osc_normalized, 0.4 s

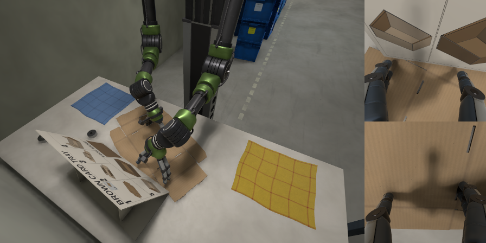R 453 61 18, 1 -1 -100, -18 -98 0, 126, tips 0 -75 146, 12 74 146, -12 74 146. L 641 191 46, 38 0 -93, 4 -100 2, 126, tips 0 75 146, 12 -74 147, -12 -74 147. Base. Camera 818 469 693, -54 -37 -76, -55 83 -2

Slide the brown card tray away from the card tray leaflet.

[-0.044, 0.000, 0.001, 0.000, 0.000, 0.000, -1.00, 0.000, 0.000, 0.000, 0.000, 0.000, 0.000, 0.000, 0.000, 0.000, -0.012, -0.002, 0.002, 0.000, 0.000, 0.000, -1.00, 0.000, 0.000, 0.000, 0.000, 0.000, 0.000, 0.000, 0.000, 0.000, 0.000, 0.000, 0.000]
